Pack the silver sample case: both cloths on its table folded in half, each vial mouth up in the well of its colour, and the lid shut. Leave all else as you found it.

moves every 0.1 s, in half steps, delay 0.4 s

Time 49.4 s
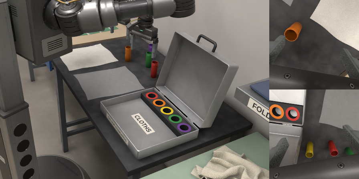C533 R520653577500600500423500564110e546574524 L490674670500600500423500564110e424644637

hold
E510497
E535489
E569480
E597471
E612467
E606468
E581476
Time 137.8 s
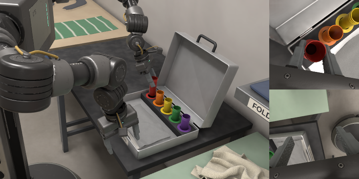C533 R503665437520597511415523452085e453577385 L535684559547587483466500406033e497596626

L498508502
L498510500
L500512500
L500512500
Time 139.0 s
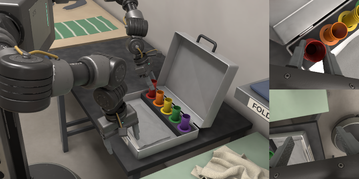C533 R503665437520597511415523453085e453577385 L535688559547587483466500406033e497600626

L500512500
L500512500
L500512500
L500508500
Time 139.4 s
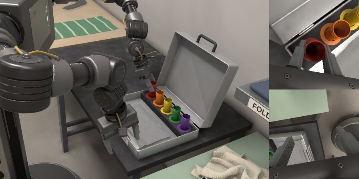C533 R503665437520597511415523453085e453577385 L535691559547587483466500406033e497602626

L500504500
hold
hold
R519484533506498498460 L498500500500502500513
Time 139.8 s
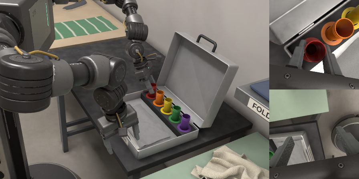C533 R503665437520597511415523453085e453577385 L535693559547587483466500406033e497603626

R540466567514496494460e529480523
R559450596520492491460e543472539 L500500502500500500500
R565442610522492489462 L500496504
R570436620524490489500 L496468502
R570436618524492487500 L492436504
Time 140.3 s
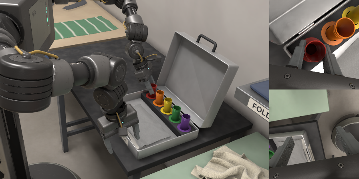C533 R505663441521597514416525452081e456575387 L535694558547587483465500406033e496603626

R570436618524492487500 L486412512e499432518
R568436618524492487500 L479406529e489424530
R568436618524492487500 L466422557
R570436620524492485500e546490559 L457442585500500500540
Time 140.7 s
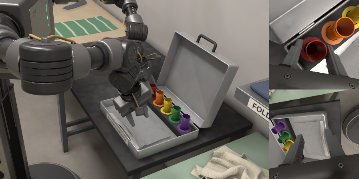C533 R518652462526592529420537452036e466571396 L535690559547587483466500406046e496600627

R570436620524492485500e546492563 L451460606
R570434620524492485500e544494565 L449468612
R570436616522492485500 L449472610
R569436614522494485500 L451474602
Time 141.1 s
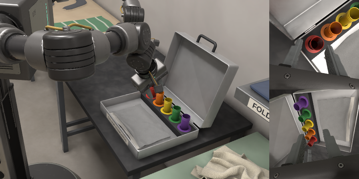C533 R532639485531584544427551455036e476569407 L530673566547587483466500406046e492587638

R573440610522494485500 L459476587
R575446606522496487500 L468482567
R579458598518496487500 L481492539
R583470590514498490500 L492498514
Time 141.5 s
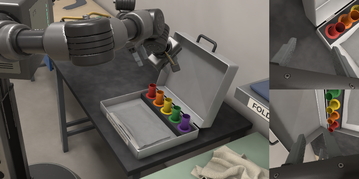C533 R544628506535575556433562459036e482567417 L521668585547586483466500406077e480585654

R588484577510498492500e531512601
R588494567
R582502554504500496500
R569506544
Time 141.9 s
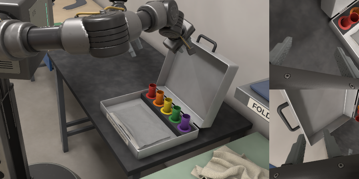C533 R560616530539562568441573466036e492571438 L514664599547586483466500406086e466585668

R543506525
R518504507
hold
hold
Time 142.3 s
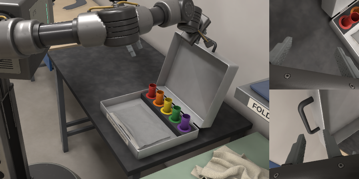C533 R577615543539558571444576468036e497574459 L514664599547587483466500406086e466585668

hold
R500500500
hold
L500500502
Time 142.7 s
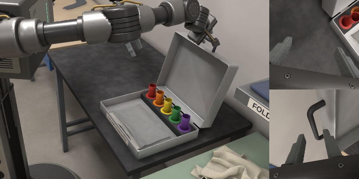C533 R580616545540558571444577469036e497575463 L514664599547587483466500406086e466585668

hold
hold
hold
hold
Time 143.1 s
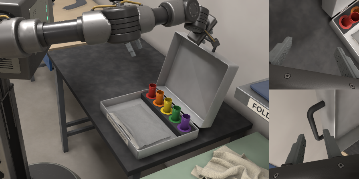C533 R581616545540558571444577469036e497575462 L514664599547587483466500406086e466585668

R509514518
R517528536500500500490
R521536543
R523532539
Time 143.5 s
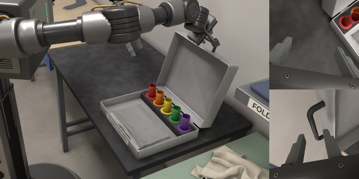C533 R580616545540558571444577469036e497575462 L514664600547587483466500406086e466585668

R515520526
R506508510500500500484
R500500498
hold
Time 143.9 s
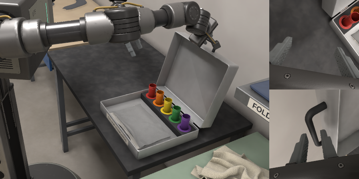C533 R584622552540558571444576469026e497580475 L514664600547587483466500406086e466585668

hold
R500498498500500498497
L500500500
hold
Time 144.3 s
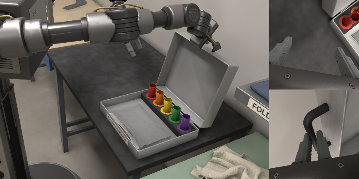C533 R585623554540558571444576469012e497582478 L514664599547587483466500406086e466585668

hold
hold
hold
R486492488498500502500
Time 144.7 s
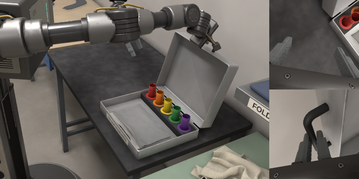C533 R585623554540558571444577469012e497582477 L515664600547587483466500406086e466585668

R469486477496500504500
R449480466494498504500
R431478456494498506500
R412478445494500508500
R398482437492500510500e481454387
R392490433492498512500e475458393
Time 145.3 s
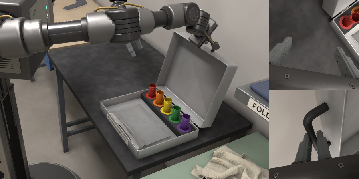C533 R582622552539559570442575469012e497578468 L515664600547587483466500406086e466585668

R390500433490498512500
R390510433490498512500
R392520433490500512500
R392530433490500512500
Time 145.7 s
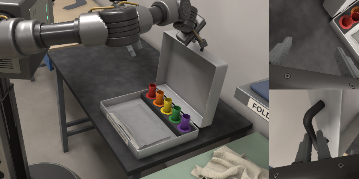C533 R567618544537563568439572467012e496572452 L514664600547587483466500406086e466585668

R394540435490498512500e468496429
R398548437490498514500e468500431
R402556439492500514500e472510441
R406566441490500514500
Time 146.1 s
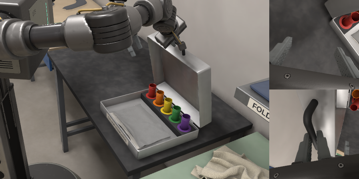C533 R543620530531569565433564463012e488568429 L514664600547587483466500406086e466585668

R410574445490500512500
R416580446492500512500
R420588450492500514500
R427594454492500514500e487544466
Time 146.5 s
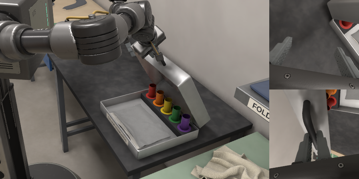C533 R523629519525574562428557460012e483570416 L514664600547587483466500406086e466585668

R431600456492500514500e489546472
R439604460492500514500
R445608464492500512500
R453608469492500512500
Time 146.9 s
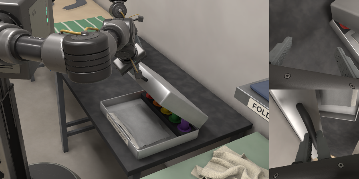C533 R506645509519579558424549457012e480578409 L514664600547587483466500406086e466585668

R461602473494502512500
R471588479494502510500
R479576483494502508500
R486562486496502508500e500534504
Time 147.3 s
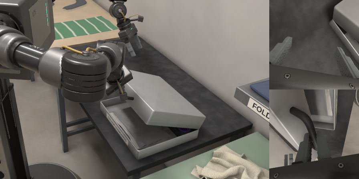C533 R494665503512583555421542455012e479591405 L514664600547587483466500406086e466585668

R490552488
R492538490498502506500
R496528492498502504500
R496520492
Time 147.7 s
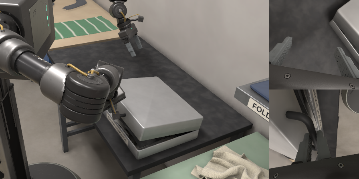C533 R489681500508585552419535454012e478601405 L514664600547587483466500406086e466585668

R498516494498502502500
R498512494
R498512494498502504500
R498510494
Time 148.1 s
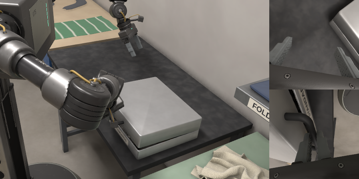C533 R488688499505586551418533453012e478605406 L515664600547587483466500406086e466585668

hold
R498504494
R498506494
hold
